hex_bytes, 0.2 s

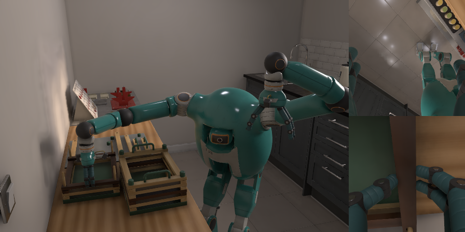R -374 672 1169, 1 100 -5, 23 -5 -97, 20, tips 0 -19 144, 12 17 146, -12 17 146. L 324 383 998, 0 100 0, -84 0 55, 126, tips 0 75 145, 12 -74 147, -12 -74 147. Base. Camera 1552, -1 31 95, 100 2 0

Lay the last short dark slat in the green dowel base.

800802808800800800F378006958B480090887A80090887A800800800800800800000800800800800800800800800800800800800
